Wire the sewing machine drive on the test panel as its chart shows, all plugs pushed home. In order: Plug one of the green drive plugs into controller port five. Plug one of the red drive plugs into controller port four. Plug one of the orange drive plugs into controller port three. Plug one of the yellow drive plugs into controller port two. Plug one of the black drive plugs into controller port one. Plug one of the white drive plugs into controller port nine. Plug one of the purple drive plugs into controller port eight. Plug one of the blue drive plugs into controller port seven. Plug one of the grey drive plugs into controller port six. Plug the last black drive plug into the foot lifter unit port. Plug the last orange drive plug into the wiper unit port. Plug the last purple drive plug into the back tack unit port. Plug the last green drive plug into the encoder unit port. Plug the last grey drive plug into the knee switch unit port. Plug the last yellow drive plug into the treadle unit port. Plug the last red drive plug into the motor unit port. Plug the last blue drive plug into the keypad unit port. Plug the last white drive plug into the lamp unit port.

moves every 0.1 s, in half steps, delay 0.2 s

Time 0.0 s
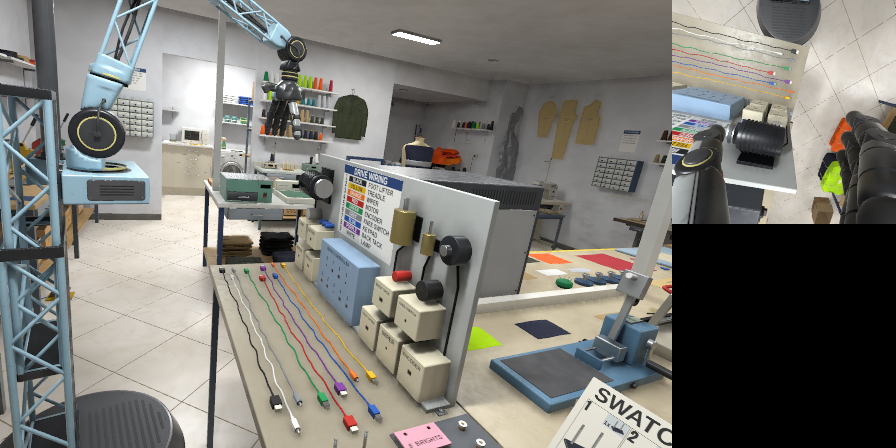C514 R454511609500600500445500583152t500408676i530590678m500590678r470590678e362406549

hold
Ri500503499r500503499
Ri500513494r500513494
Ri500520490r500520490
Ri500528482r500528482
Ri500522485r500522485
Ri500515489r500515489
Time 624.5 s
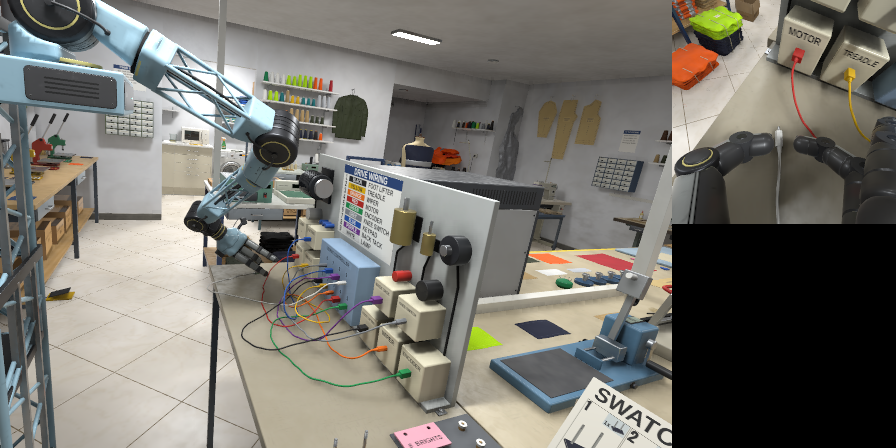C514 R437634594563566541564485425023t500476658i530619662m500522660r470625657e462515508

R503536505500494500500i500504496e486490536
R501530502i500502498e489500522
R502520499
hold
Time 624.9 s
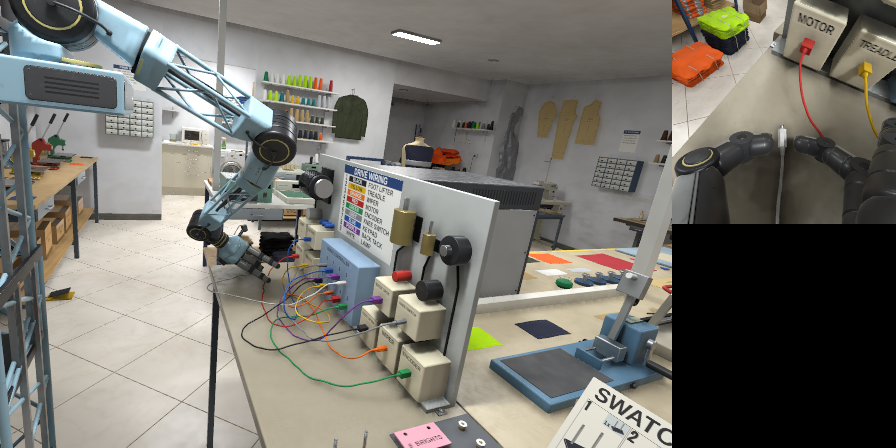C514 R438641595562565544568485428023t500476658i530624658m500522660r470625657e460515513

hold
hold
Rt500501501m500498500
Rt500505501m500495500
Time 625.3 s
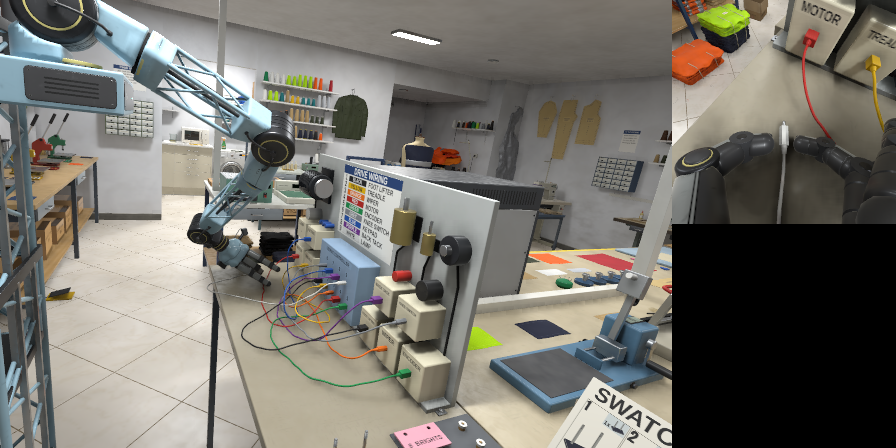C514 R439644595561566544568485428023t500476657i530625657m500522660r470625657e459515513

Rt500505500
Rm500495500
Rt500504500m500495500
Rt500503500m500495500
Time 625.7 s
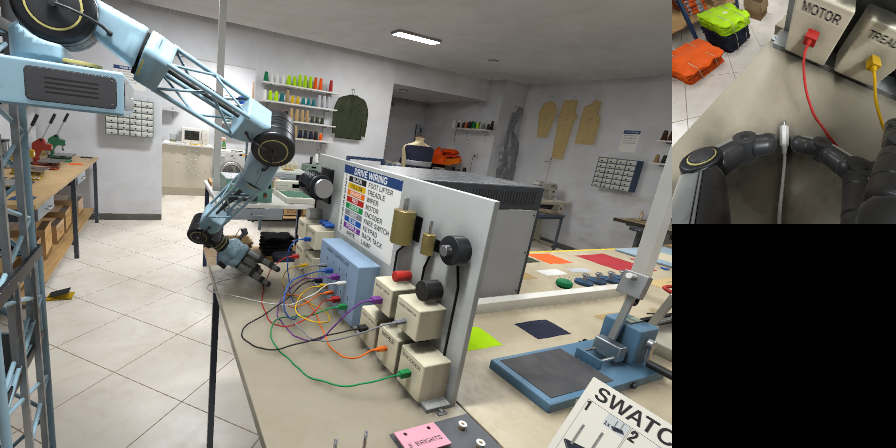C514 R438644595561566544568485428015t500480658i530625657m500518660r470625657e459515513

Rt500503500m500495500
Rt500504500m500495500
Rt500504500m500500499
Rt500500499m500499499
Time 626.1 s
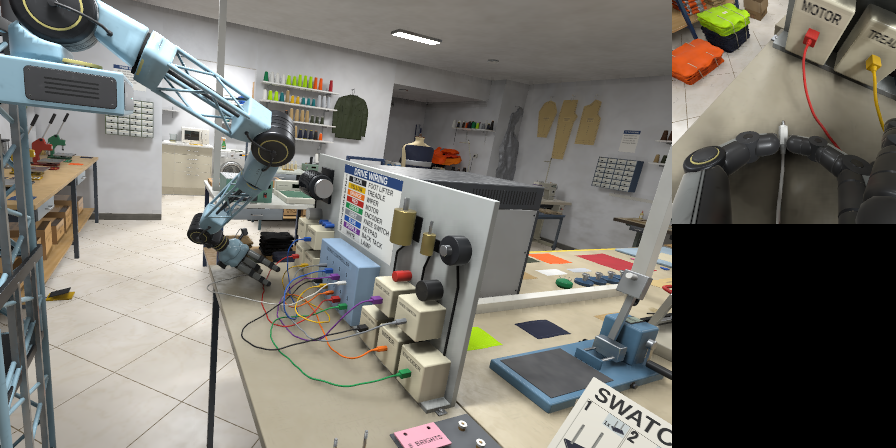C514 R438644595561566544568485428007t500483658i530625657m500512660r470625657e459515513

Rt500506496i500496503m500488493r500497503
Rt500512492i500493506m500477486r500493506
Rt500517488i500493506m500471479
Ri500492506m500472480r500492506
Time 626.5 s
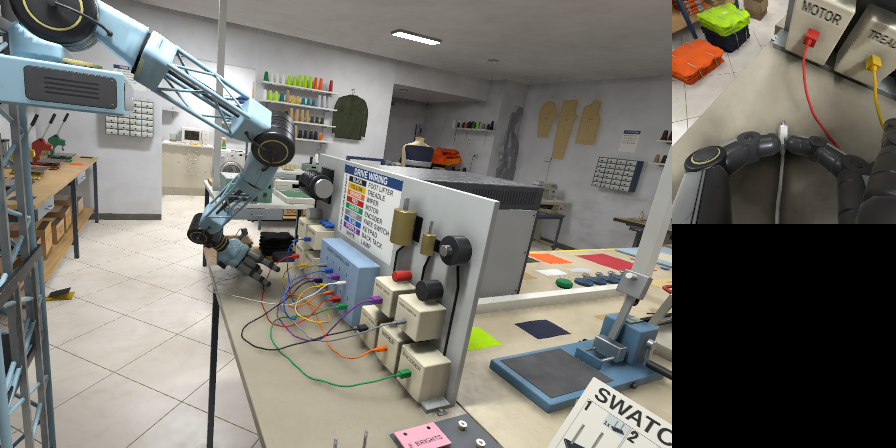C514 R438644595561566544568485428005t500484658i530623658m500512660r470624658e459515513

Rt500519487i500492506m500471479r500492506
Rt500517488i500492506m500472481r500492506
Ri500492505m500473482r500492505
R500500500t500519487i500492505m500471479r500492505
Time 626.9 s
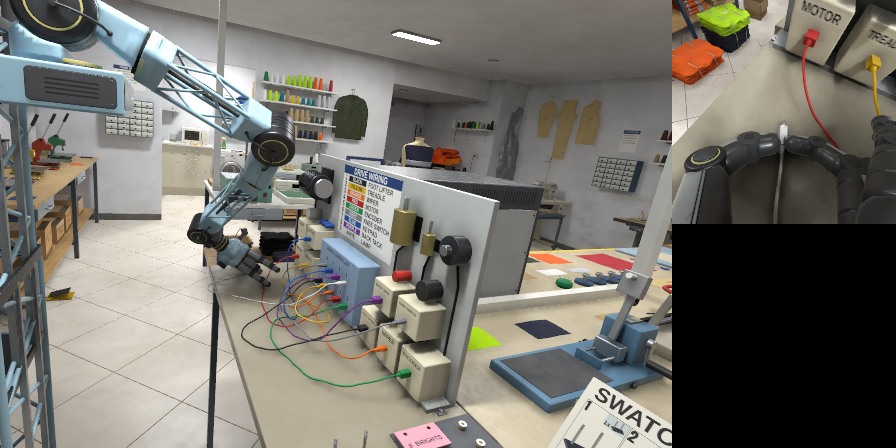C514 R438644595561566544568484428005t500484659i530614666m500512660r470616664e459515513

Ri500492505m500470479r500492505
Rt500520487i500492505r500492505
R498498501i500492504m500470478r500492505
R498492501
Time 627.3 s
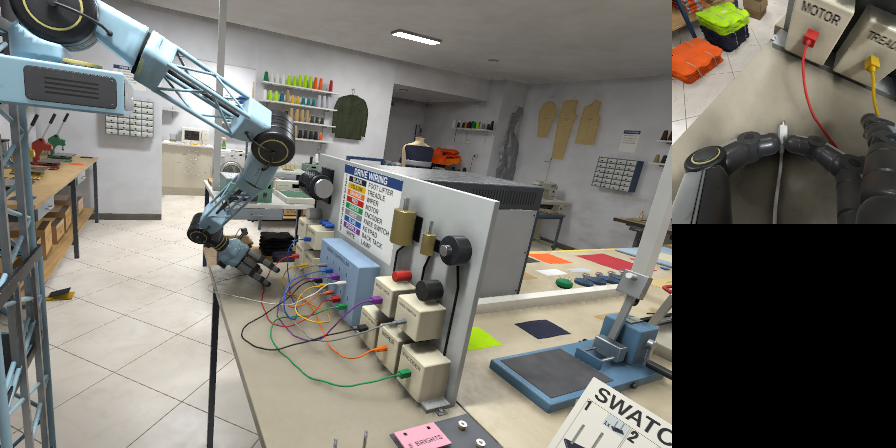C514 R439644595562566543568484428005t500483659i530605672m500511661r470613666e459515514

R498486501t500521486m500469478r500492505
R501476502503500500500i500496501r500492505
R503466500m500469477r500492505
R503462500r500491504
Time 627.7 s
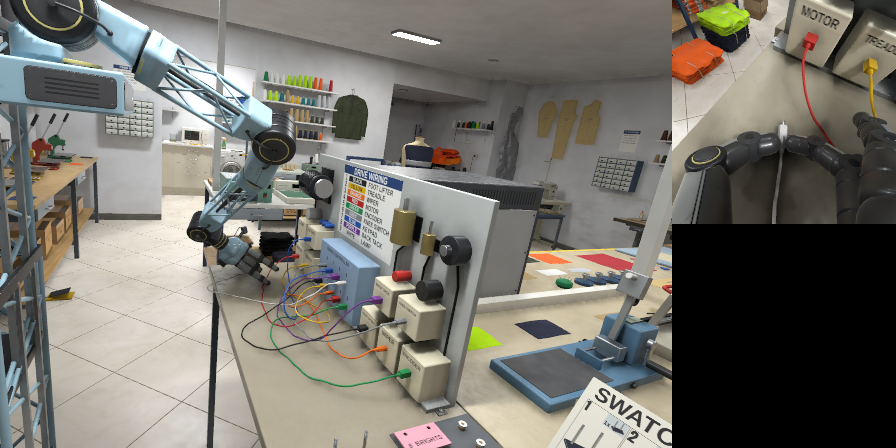C514 R438642595561566544568484428004t500484660i530597675m500511661r470606671e459514514

R499464498t500520487i500499501m500471479r500493503
R502470499t500517489i500497502m500476483r500494503
R500478500t500513492i500494503m500481488r500492503
R500490500t500511493i500496501m500483490r500495502
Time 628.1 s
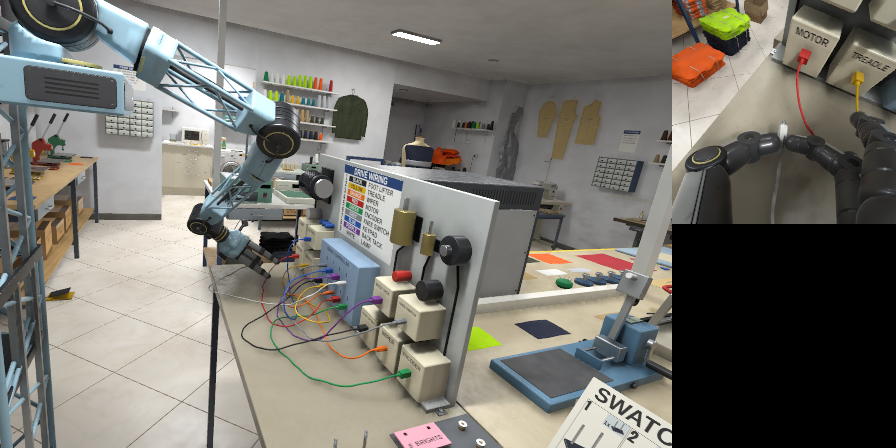C514 R438634595561566544568485428004t500484660i530594676m500511662r470596675e462510513

Ri500500499r500498501
Ri500503499r500502499
hold
hold
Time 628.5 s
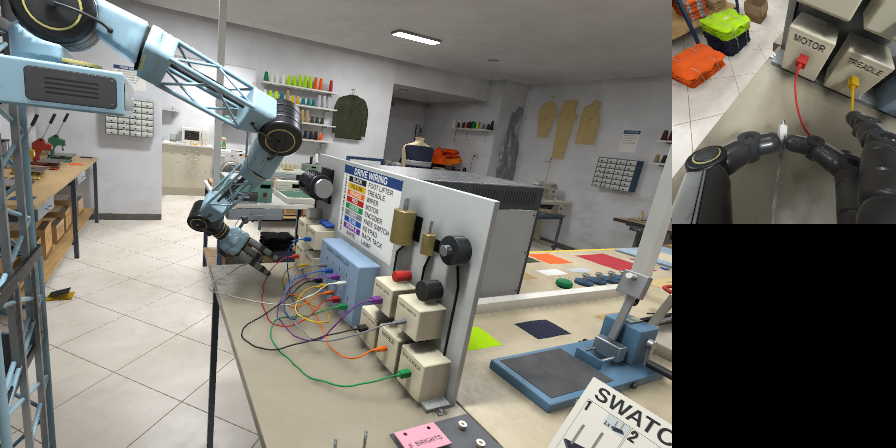C514 R438633595561566544568485428004t500484660i530590677m500511662r470591678e463508513

R505482504499502498500i500501500r500502499
R512460506
R518434512496506498500t500512492i500501499m500482488
R524416513492508496500
R528400519491512494500t500513491m500480487
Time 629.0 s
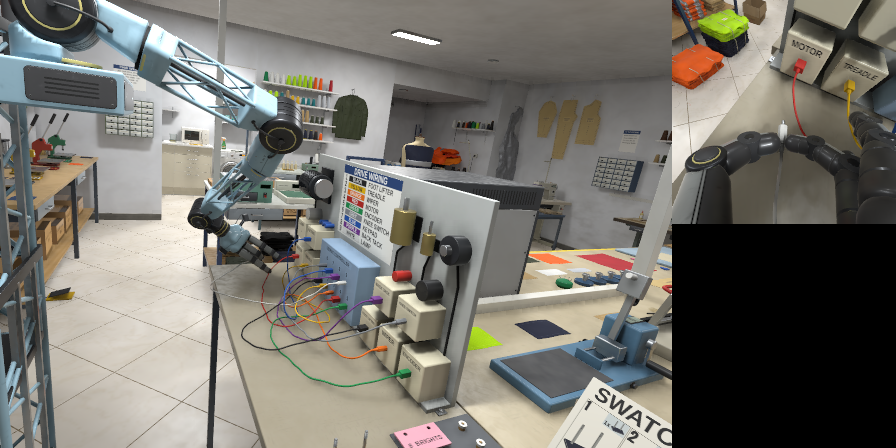C514 R439629596562565543567484428004t500484660i530594677m500511662r470593676e463505513

R534396525490516492500t500515490m500478485
R541408535486522490500t500517489m500475483e496448532
R546430546479526488500t500518488m500473480e478468552
R551464552478528489500t500520486m500470477e466490560
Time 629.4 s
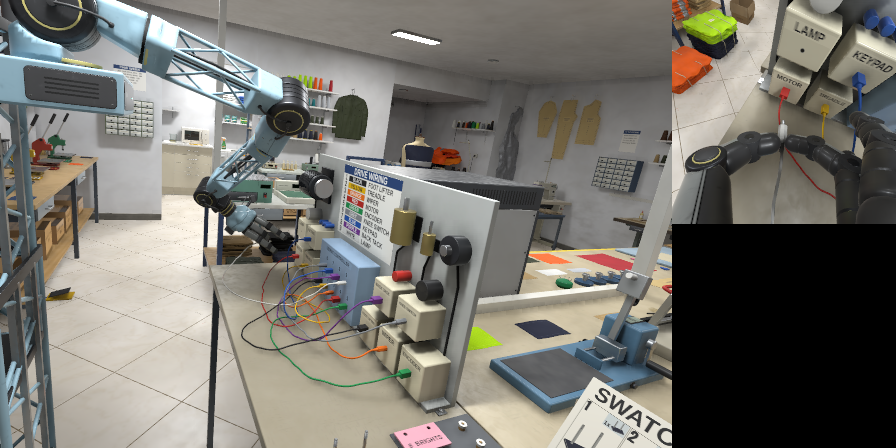C514 R445611599567565535561478424004t500484660i530594676m500511662r470594676e466492516

R555492554480524489500t500521485m500469476e461508559
R559510547487516492500e470514541
R558516535493508497500e482514523
R548512523497504500500e495508503
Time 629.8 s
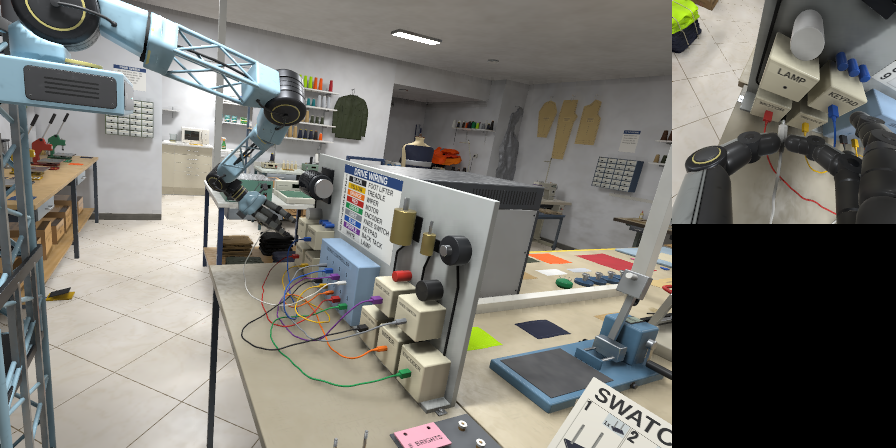C514 R455602608576563514545463419004t500484660i530594676m500511662r470594676e461489526

R536504516
R518500509
Rt500518488i500499501m500473481r500499501
Rt500515490i500495502m500478485r500495502
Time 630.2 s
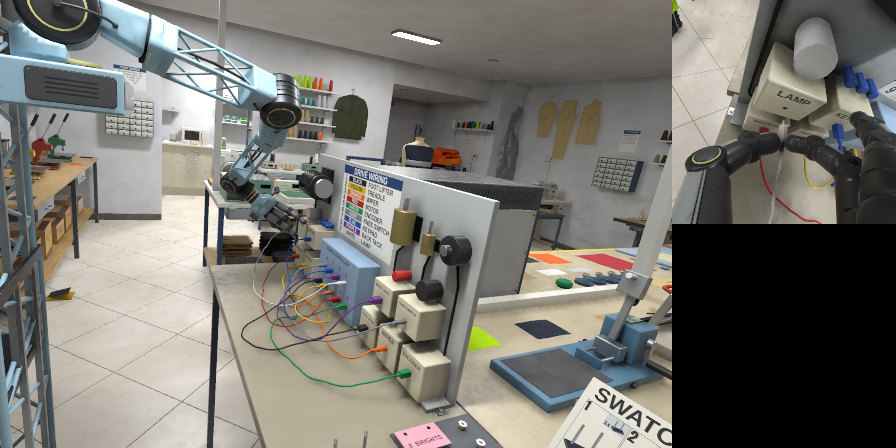C514 R465604614578562508541460418004t500484660i530594676m500511662r470594676e459491528

Rt500511493m500483489
Ri500498501r500498501
Ri500502500r500502499
R506500501
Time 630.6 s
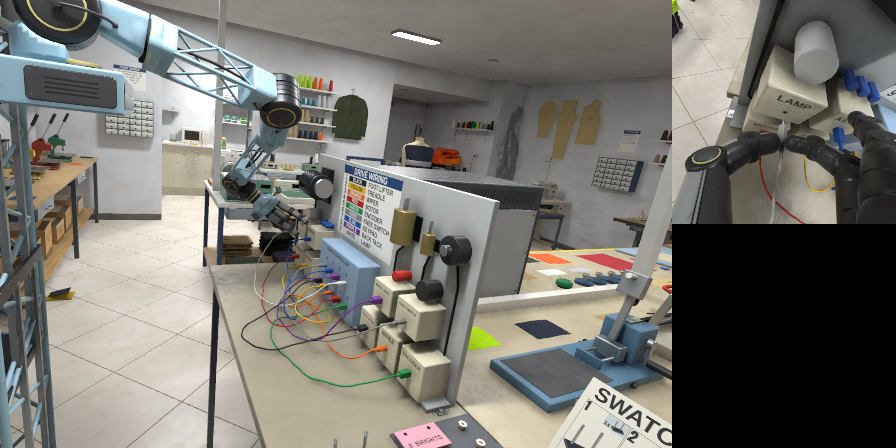C514 R466604614578562509541460418004t500484660i530590678m500511662r470590678e459490528

R513498505500502500500i500502499r500503499
R517498507500504500500
R515498507
R509500503
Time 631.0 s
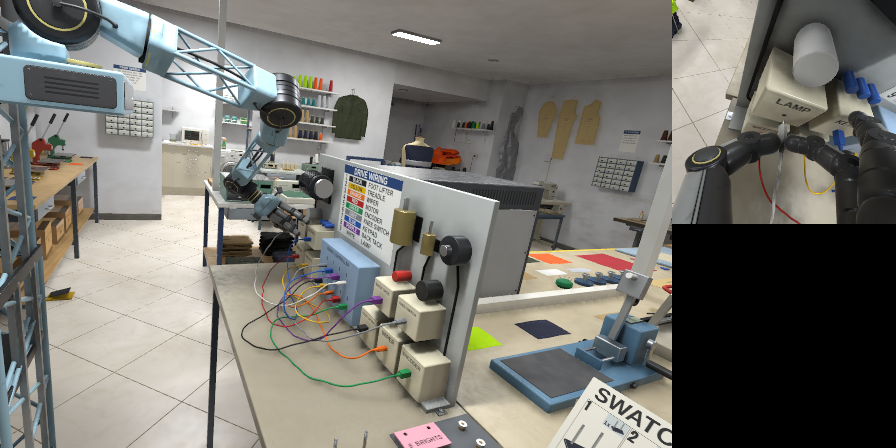C514 R468604615578562508541460418004t500484660i530593677m500511662r470593677e459490528

R508500501
R507500503
Rt500512492i500501500m500482488r500501500
Rt500514491m500479486
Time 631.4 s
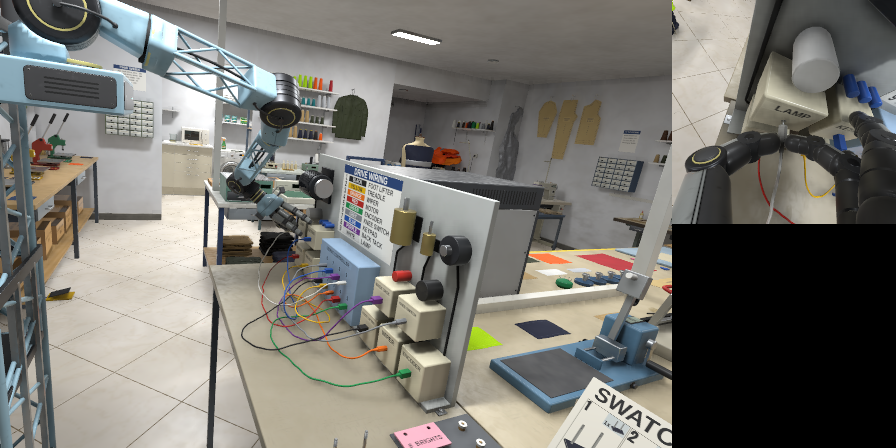C514 R469604615578562507540460418004t500484660i530593677m500511662r470594677e459490529

Rt500516490m500476484
Rt500517488m500474481
Rt500519487m500472479
Rt500521486m500469477
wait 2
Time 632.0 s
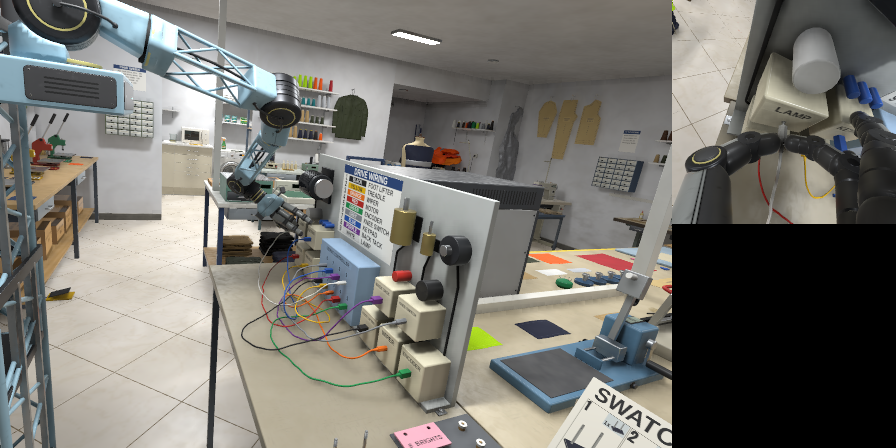C514 R470604616578562507540460418004t500484660i530594677m500511661r470595677e459490529

hold
R504498499
R506496501
R506494501
R508494501
R508496501
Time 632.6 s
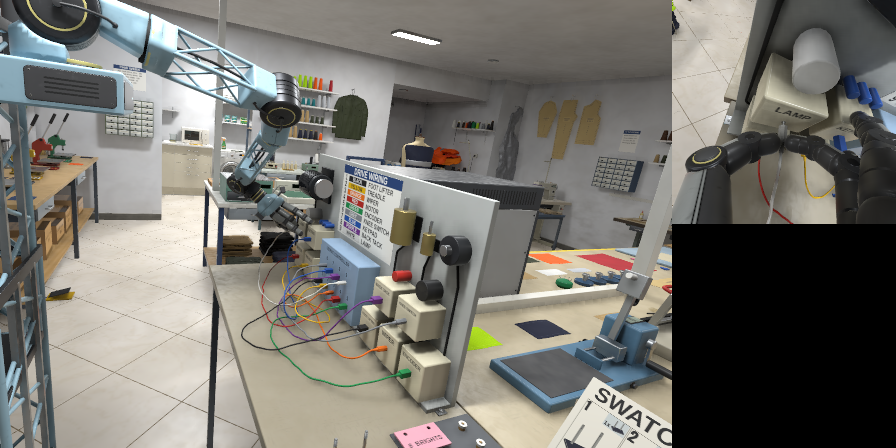C514 R470603616578563508540460418004t500484660i530594677m500511662r470595677e459490529

R511500502
hold
R508502501
R506500501
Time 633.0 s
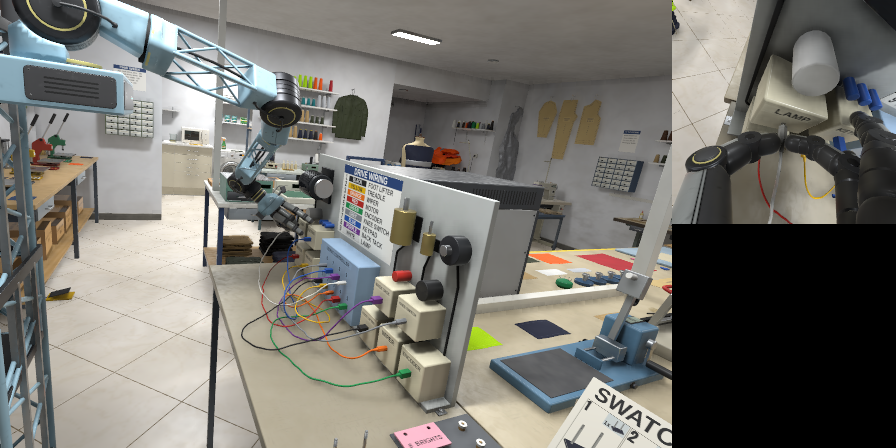C514 R470603616578563507540460418004t500484660i530594677m500511662r470595677e459490529

R504498499
hold
hold
hold
